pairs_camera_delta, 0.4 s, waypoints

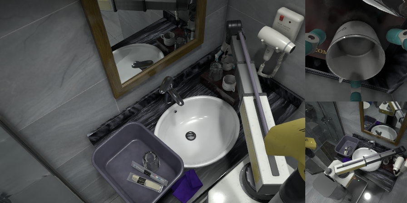R 443 -239 1555, 10 60 80, -50 -66 56, 92, tips 0 -54 146, 47 27 146, -47 26 146. Camera 1256, -9 -59 -80

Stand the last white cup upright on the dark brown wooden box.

position x=-2 y=-14 z=-18 grip=+1 thumb thumb_x=+0 thumb_y=+0 thumb_z=+0 index index_x=+0 index_y=+0 index_z=+0 middle middle_x=+0 middle_y=+0 middle_z=+0
